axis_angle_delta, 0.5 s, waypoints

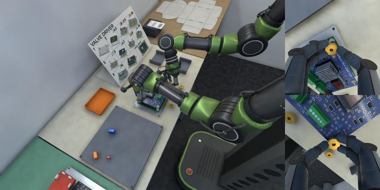R 452 -74 49, 0 0 -100, 82 -57 0, 15, tips 0 -16 145, 12 16 146, -12 16 146. L 566 84 49, 0 0 -100, 83 -56 0, 15, tips 0 16 145, 12 -16 146, -12 -15 147. Base. Camera 283 507 766, 30 -50 -81, -88 -46 -5

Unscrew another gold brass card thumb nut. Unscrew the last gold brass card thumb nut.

right position: 0.1 0.1 0.8; rotation: 0.00 -0.01 -1.00 52.9; gripper: 2.5; thumb: 0.0 -0.5 0.0; index: 0.0 0.5 0.0; middle: 0.0 0.4 0.0
left position: -0.1 0.1 0.8; rotation: 0.00 0.00 -1.00 52.5; gripper: 2.3; thumb: 0.0 0.4 0.0; index: 0.0 -0.4 0.0; middle: 0.0 -0.4 0.0
base: 0.0 0.0 0.0
